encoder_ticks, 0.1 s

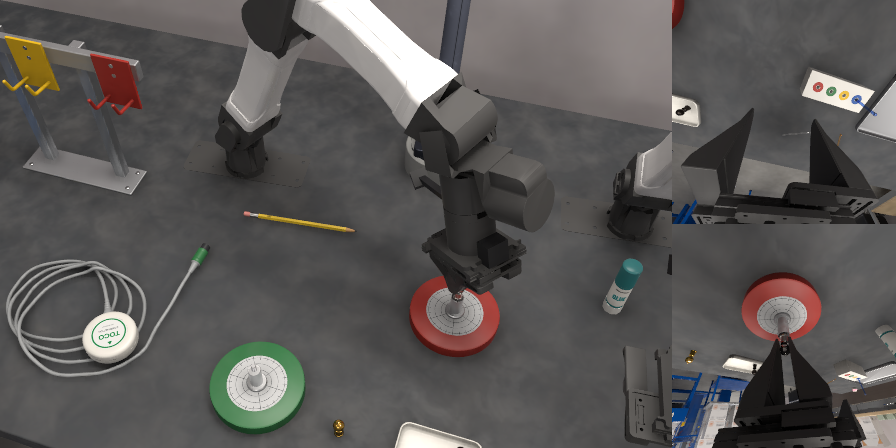R joints 59 24 85 52 95 15, 277 58 75, 24 23 -94, -68 73 0, 13. L joints 0 26 75 80 88 0, 397 294 111, -3 -3 -100, 0 100 -3, 75. Camera 814 34 827, -62 -15 -77, -22 97 -2
2723,2325,3018,2634,3132,2223,13,2048,2343,2903,2964,3052,2050,75

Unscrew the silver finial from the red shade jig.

2706,2321,3025,2625,3027,1929,11,2048,2343,2903,2964,3052,2050,75
